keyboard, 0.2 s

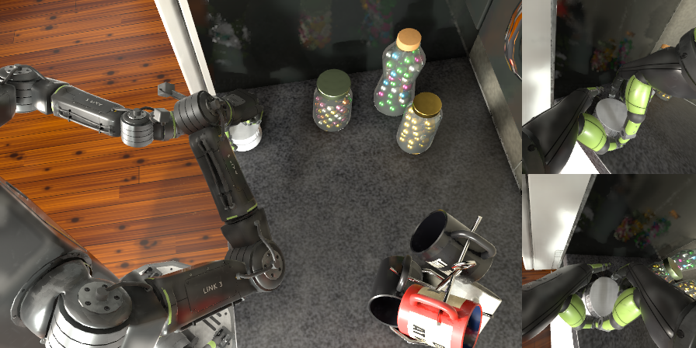R -131 894 560, 0 100 0, 58 0 81, 55, tips 11 1 124, 17 96 127, 7 45 63, -10 43 56, -22 42 51. L -137 917 558, 79 53 -31, -40 7 -91, 89, tips 16 -9 125, 25 -131 110, 6 -96 125, -9 -41 59, -21 -40 53. Camera 942, -9 90 44, 100 9 0

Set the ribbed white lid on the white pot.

R> z11 thumb 2 -9 -1 index 0 6 -2 middle 0 -2 5 ring 0 -1 3 little 0 -2 2 L> x15
